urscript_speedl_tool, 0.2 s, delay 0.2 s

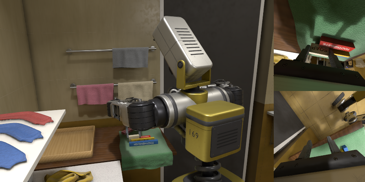R 212 489 1149, 0 100 -1, -14 -1 -99, 51. L -35 525 1077, 7 85 -52, 99 0 13, 61. Base. Camera 571, -1 23 97, 100 3 0

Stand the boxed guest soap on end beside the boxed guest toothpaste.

speedl(in_tool([0.000, 0.000, 0.000, 0.00, 0.00, 0.00]), a=5) # right
rq_move(136) # right
speedl(in_tool([0.000, 0.000, 0.000, 0.00, 0.00, 0.00]), a=5) # left
rq_move(124) # left
set_base([0.000, 0.000, 0.00])
